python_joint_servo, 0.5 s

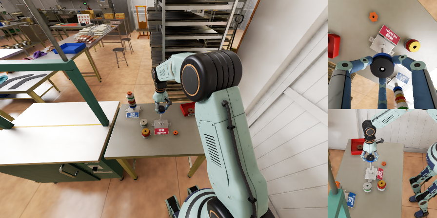R joints -2 29 85 0 58 -74, 538 20 187, 0 1 -100, 24 97 0, 51, tips 0 -33 146, 29 16 146, -29 17 146. Torso joints 268. Base. Camera 48 182 718, 65 -24 -72, -35 -94 0
arm.servo_j([-0.034, 0.499, 1.488, 0.002, 1.014, -1.298])
arm.gripper.move(0.051)
arm.move_thumb(0.000, -0.033, 0.146)
arm.move_index(0.029, 0.016, 0.146)
arm.move_middle(-0.029, 0.017, 0.146)
torso.move(0.268)
base.move(0.000, 0.000, 0.000)

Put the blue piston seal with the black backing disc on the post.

arm.servo_j([-0.034, 0.517, 1.501, 0.002, 0.984, -1.298])
arm.gripper.move(0.036)
arm.move_thumb(0.000, -0.012, 0.138)
arm.move_index(0.001, 0.000, 0.132)
arm.move_middle(-0.001, 0.003, 0.133)
